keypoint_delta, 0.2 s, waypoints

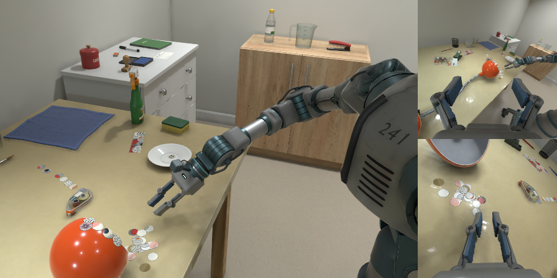R -122 636 755, -73 60 -32, -60 -34 73, 21. L -159 326 159, -37 22 90, 89 -19 41, 96. Base. Camera 685, 1 49 87, 100 -2 0

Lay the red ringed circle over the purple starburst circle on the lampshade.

R494508484500500500500500500 L500500500500500501500500501 B500501500
